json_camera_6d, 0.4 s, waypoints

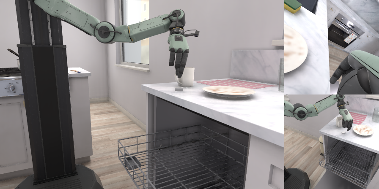R 159 -94 848, -7 97 25, -5 24 -97, 27, tips 19 24 149, 20 87 150, 8 52 90, -13 48 80. Camera 1082, 0 -98 -20
{"arm": {"position": [0.159, -0.094, 0.848], "rotation": [0.996, 0.086, -0.033, -0.052, 0.242, -0.969], "gripper": 0.027, "thumb": [0.019, 0.024, 0.149], "index": [0.020, 0.087, 0.150], "middle": [0.008, 0.052, 0.090], "ring": [-0.013, 0.048, 0.080]}}

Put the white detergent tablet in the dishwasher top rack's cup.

{"arm": {"position": [0.164, -0.079, 0.880], "rotation": [0.993, 0.095, -0.064, -0.082, 0.201, -0.976], "gripper": 0.027, "thumb": [0.020, 0.024, 0.149], "index": [0.020, 0.087, 0.150], "middle": [0.008, 0.053, 0.091], "ring": [-0.013, 0.048, 0.080]}}
